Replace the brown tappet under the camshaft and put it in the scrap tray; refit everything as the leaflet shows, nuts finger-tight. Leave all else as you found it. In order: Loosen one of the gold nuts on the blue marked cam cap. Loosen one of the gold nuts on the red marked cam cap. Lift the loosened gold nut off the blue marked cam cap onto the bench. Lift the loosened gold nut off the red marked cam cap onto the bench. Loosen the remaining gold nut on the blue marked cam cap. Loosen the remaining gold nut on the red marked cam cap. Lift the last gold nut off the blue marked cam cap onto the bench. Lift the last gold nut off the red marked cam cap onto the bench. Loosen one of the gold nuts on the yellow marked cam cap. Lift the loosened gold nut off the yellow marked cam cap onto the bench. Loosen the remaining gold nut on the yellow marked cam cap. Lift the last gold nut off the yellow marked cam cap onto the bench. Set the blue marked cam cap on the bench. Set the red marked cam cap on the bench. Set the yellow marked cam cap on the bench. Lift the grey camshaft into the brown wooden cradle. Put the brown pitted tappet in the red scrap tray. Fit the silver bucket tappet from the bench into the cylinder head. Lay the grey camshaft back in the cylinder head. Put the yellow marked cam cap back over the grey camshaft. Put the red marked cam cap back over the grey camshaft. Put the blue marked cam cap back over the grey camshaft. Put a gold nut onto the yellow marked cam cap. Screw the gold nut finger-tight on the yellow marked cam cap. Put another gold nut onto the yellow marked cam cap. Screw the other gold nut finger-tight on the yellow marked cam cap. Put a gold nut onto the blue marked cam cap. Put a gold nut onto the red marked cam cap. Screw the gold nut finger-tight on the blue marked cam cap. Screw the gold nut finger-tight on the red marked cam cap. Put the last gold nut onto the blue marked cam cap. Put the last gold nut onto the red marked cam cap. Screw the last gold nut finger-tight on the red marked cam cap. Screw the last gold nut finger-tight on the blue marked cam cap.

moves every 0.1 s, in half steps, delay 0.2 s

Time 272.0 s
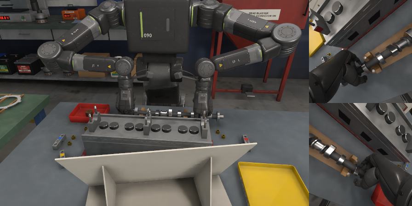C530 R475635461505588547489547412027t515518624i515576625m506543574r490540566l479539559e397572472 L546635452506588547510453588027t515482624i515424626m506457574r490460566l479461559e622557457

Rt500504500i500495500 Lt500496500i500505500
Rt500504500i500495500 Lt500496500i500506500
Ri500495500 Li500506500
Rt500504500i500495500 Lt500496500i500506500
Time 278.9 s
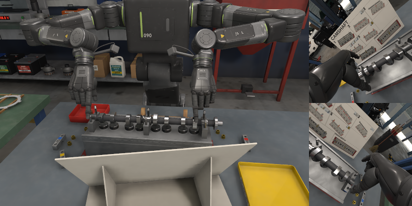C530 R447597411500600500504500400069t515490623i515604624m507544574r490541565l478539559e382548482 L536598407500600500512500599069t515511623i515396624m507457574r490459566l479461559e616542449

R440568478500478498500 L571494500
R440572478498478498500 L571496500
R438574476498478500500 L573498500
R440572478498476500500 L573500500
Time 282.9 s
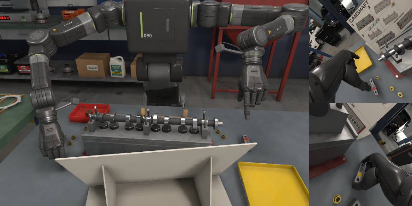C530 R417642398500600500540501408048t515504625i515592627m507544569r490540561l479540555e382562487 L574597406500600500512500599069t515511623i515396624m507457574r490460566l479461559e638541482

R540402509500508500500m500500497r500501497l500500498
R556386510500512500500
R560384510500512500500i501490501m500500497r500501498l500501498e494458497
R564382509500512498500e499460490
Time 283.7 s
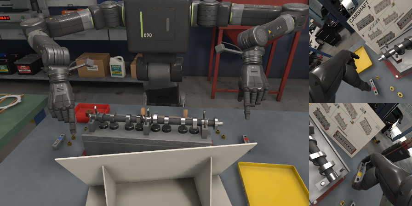C530 R435603401500600499529499404048t515505625i516591627m507544563r490542556l478541551e379549487 L574597406500600500512500599069t515511623i515396624m507457574r490460566l479461559e638541482

R609472517500520500500e543496433
R622488522500524500500e558502421
R628492521500526500500e573506413
R632496522500526500500e592506407
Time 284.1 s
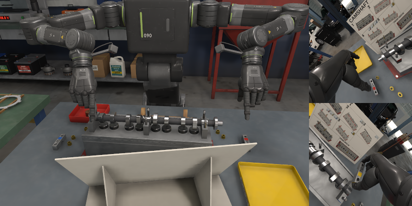C530 R454595404500600500516500401048t515505625i516592627m507545563r490542556l478542551e384546477 L574597406500600500512500599069t515511623i515396624m507457574r490460566l479461559e638541482

R632498522500526500500e605506409
R624498521500524500500e610504418
R610500519500522500500e608506433
R577506516500516500500e581508457
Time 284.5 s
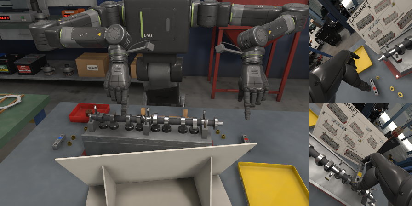C530 R480594408500600500498500400048t515505625i516592627m507545563r490542556l478542551e401547460 L575597406500600500512500599069t515511623i515396624m507457574r490460566l479461559e638541482

R546512512e549510477
R517512506500504500500
hold
hold
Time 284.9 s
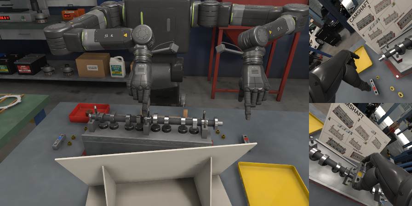C530 R494596411499600500489500401048t515505625i516592627m507545563r490542556l478542551e418549450 L575597406500600500512500599069t515511623i515396624m507457574r490460566l479461559e638541481

hold
hold
R499506504500500498500
R499516504
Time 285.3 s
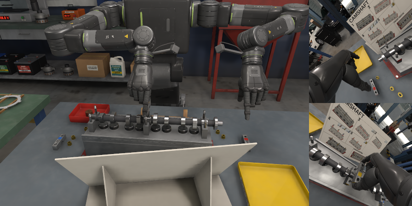C530 R494596411499600500488500401048t515505625i516592627m507545563r490542556l478542551e419549450 L575597406500600500512500599069t515511623i515396624m507457574r490460566l479461559e638541481

R499522504
R498524502
R498528502
R498532502t502512500i500490501r499501500
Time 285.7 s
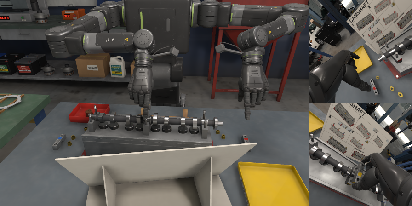C530 R495600411500600500488500401048t515505625i516592627m507545563r490542556l478542551e419551450 L575597406500600500512500599069t515511623i515396624m507457574r490460566l479461559e638541482

R498530502
R498524502
hold
R498502502
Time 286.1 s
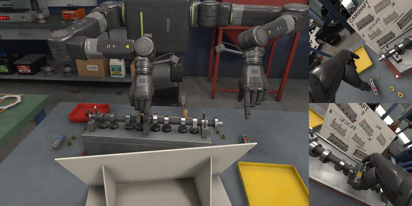C530 R494606411500600500488500401048t515505625i515592627m507545563r490543556l478542551e419555451 L575597406500600500512500599069t515511623i515396624m507457574r490460566l479461559e638541481

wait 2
Rt500506500i500495501 L498490500
Rt500499500i500499500 L498482500
Ri500501500 L498472502
Rt500499500i500501500 L498466502
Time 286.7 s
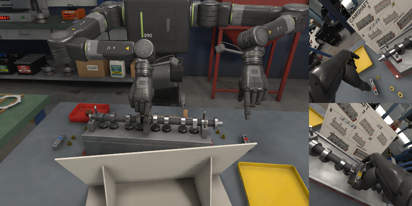C530 R494607411500600500488500401049t515504625i515592627m507545563r489543556l478542551e419556451 L575597406500600500512500599069t515511623i515396624m507457574r490460566l479461559e638541481

Rt500499500i500502500 L498468502
R498496502t500498500i500502500 L499474504
R498478502t500488499i500507498m500499504r500498503l501498503 L503486506
R496458503i500510497m500498507r501497504l500499503e497472496 L507500507
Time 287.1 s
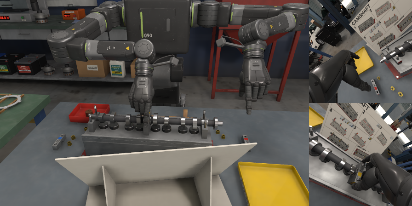C530 R494607411500600500488500401052t515502625i515594627m507545563r489543556l478542551e419556451 L575592406500600500512500599069t515511623i515396624m507457574r490460566l479461559e638540482

R486450504t500491499m500498508r500498507l501498506 L509514509
R470456504i500506498m500500506r500500504 L510524511
R441474508t500499500i500501500m500501505r500500503l500499502 L510534511
R409488513r500500502l500500502 L512542511
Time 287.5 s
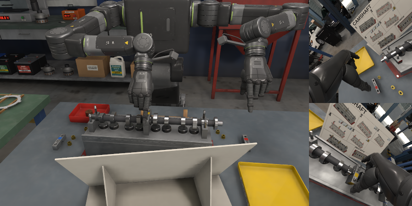C530 R494601411500600500488500401067t515491624i515603625m507543569r490540560l478540554e418552451 L576591407500600500512500599069t515511623i515396624m507457574r490460566l479461559e639540484

R385500516r500500502e402494562 L512550513
R377506517r500500502e399492574 L514554514
R373508517r500500502l501500502e401490586 L516554514
R373510519 L518554512
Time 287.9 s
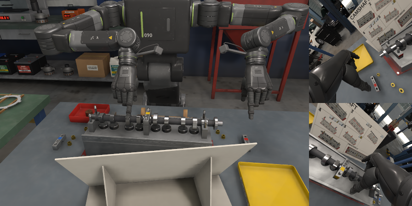C530 R478598413500600500488500401068t515490624i515603625m507544574r490541564l478540557e404550459 L579600409500600500512500599069t515511623i515396624m507457574r490460566l479461559e640541486

R375514519 L516554512
R377522517 L516556512
R381540514 L516554512
R389558513 L516554512
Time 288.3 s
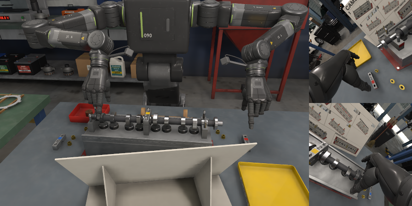C530 R453600416500600500488500401068t515490624i515603625m507544574r490541566l479540559e385549477 L582611411500600500512500599069t515511623i515396624m507457574r490460566l479461559e641543489

R395570514e465506584 L516554512
R397574514500498500500e472502576 L516554512
R399576514e479498566 L514548510
R401576512 L511542507
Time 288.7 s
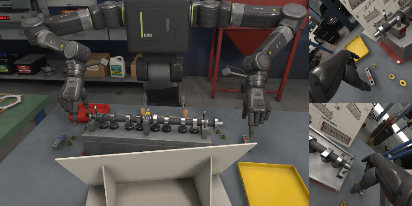C530 R431611419500600500488500401068t515490624i515603625m507544574r490541566l479540559e375550496 L585622414500600500512500599069t515511623i515396624m507457574r490460566l479461559e641544489

R411572512 L507534505
R423564511 L505528503
R448554507 L502522502
R474540504 L502516500
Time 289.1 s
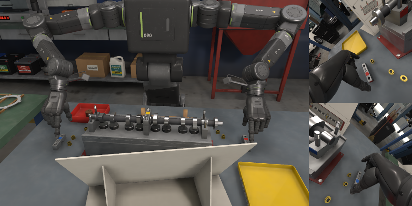C530 R412626421500600500489500401068t515490624i515603625m507544574r490541566l479540559e372551507 L587631415500600500512500599069t515511623i515396624m507457574r490460566l479461559e640546489

R494522501 L502510500
Le499494492
hold
hold
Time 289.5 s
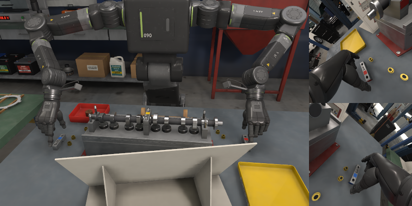C530 R405635422500600500489500401068t515490624i515603625m507544574r490541566l479540559e372552509 L588635415500600500512500599069t515511623i515396624m507457574r490460566l479461559e640547487

hold
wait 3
R500500498
hold
hold
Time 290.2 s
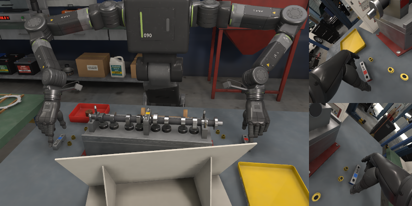C530 R405635422500600500489500401068t515490624i515603625m507544574r490541566l479540559e372553509 L588635415500600500512500599069t515511623i515396624m507457574r490460566l479461559e640546487

hold
R502518500 L500516498
R502534500500502500500 L499534496
R500538500 L498538498
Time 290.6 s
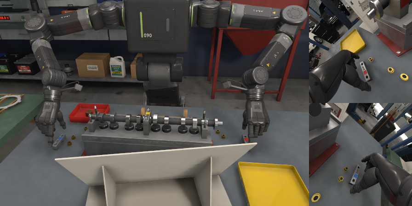C530 R405635422500600500489500401068t515490624i515603625m507544574r490541566l479540559e372553508 L588635415500600500512500599069t515511623i515396624m507457574r490460566l479461559e640546487

R500528500 L500526498
L500512500
R500504502
hold
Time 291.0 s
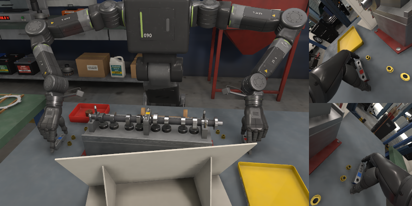C530 R405642422500600500488500401068t515490624i515603625m507544574r490541566l479540559e373556507 L588642415500600500512500599069t515511623i515396624m507457574r490460566l479461559e639548483

hold
hold
Rt500507501i500495501 Lt500491501i500505501
hold
Ri500496500 Lt500492501i500506501
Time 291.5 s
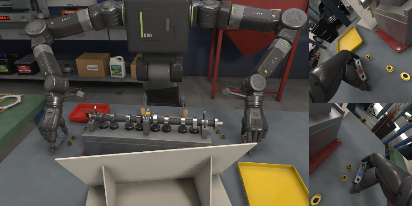C530 R405642422500600500488500401068t515490624i515603625m507544574r490541566l479540559e373556506 L588642415500600500512500599069t515511623i515397624m507457574r490460566l479461559e639548483

Rt500504500i500505499 Lt500494500i500505500
Rt500503500 Lt500495500
Rt500504500i500507498 Lt500495500i500504500
Rt500504500 Lt500494500i500504500
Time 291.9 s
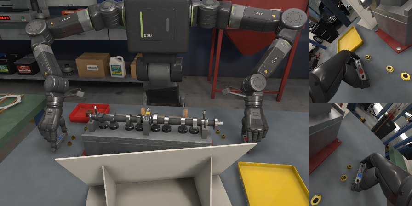C530 R405642422500600500488500401057t515498625i515596627m507544574r490541566l479540559e373556506 L588642415500600500512500599054t515500624i515405626m507457574r490460566l479461559e639548483

Lt500494500i500504500
Rt500503500 Lt499500500i500501500
Rt500503500 Lt500495500i500505500
Rt500503500 Lt500490500i500511501m500500497r500500497l500500498
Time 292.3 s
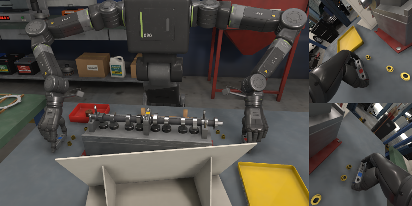C530 R405642422500600500488500401054t515502625i515598626m507544574r490541566l479540559e373556506 L588642415500600500512500599048t515496624i515407625m507457574r490460566l479461559e639548483

Rt500499500i500502499 Lt501484500i500515501
Rt500505500i500496501m500500499r500500499l500500499 Lm500500497r500500497l501500497
Rt500510500i500490502m500500497r500500497l500500497 Lt501483500i501516500m500500497r500500497
Rt500515500i500489502 Lm500500497r500500497l501499498
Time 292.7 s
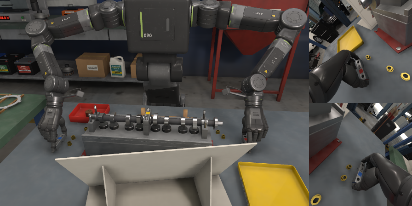C530 R405642422500600500488500401053t515503625i515598626m507544574r490541566l479540559e373556506 L588642415500600500512500599047t515495624i515409626m507457572r490460563l478461557e639548483

Rm500500497r500500497 Lt500484499m500500497r500500497l500499498
Rt501516500m500500497r500500497l501501498 Li501515500m500500497r500500497l500500498
R500500500m500500497l501501498 Lm500500497l500500498
R500490500m500500497r500500497l501501498 L498488500m500500497r500499497l500499498
